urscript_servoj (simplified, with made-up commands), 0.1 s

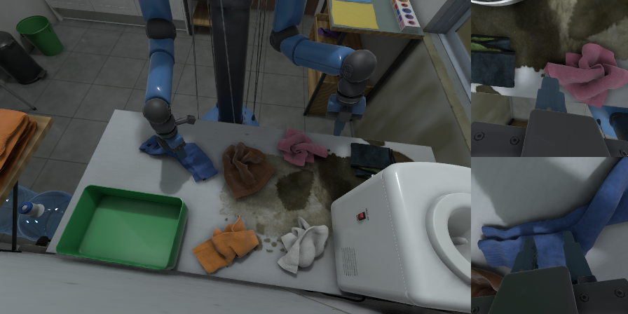R joints -13 3 86 5 -84 52, 462 -107 805, 7 11 -99, -63 -76 -13, 36. L joints 35 -4 121 -2 -102 -46, 375 431 953, 18 17 -97, -15 -97 -20, 0. Torso joints 762. Base. Camera 823 145 1540, -45 -5 -89, -14 99 2
right: servoj([-0.2247, 0.0594, 1.5009, 0.0938, -1.4646, 0.9088])
right: rq_move(157)
left: servoj([0.6077, -0.0767, 2.1057, -0.0408, -1.7785, -0.7948])
left: rq_move(255)
set_torso([0.762])
set_base([0.000, 0.000, 0.0000])

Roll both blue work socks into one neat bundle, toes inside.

right: servoj([-0.0762, -0.0307, 1.6155, 0.1610, -1.4647, 0.6907])
left: servoj([0.6073, -0.0763, 2.1043, -0.0416, -1.7778, -0.7946])
set_base([0.000, 0.000, 0.0002])
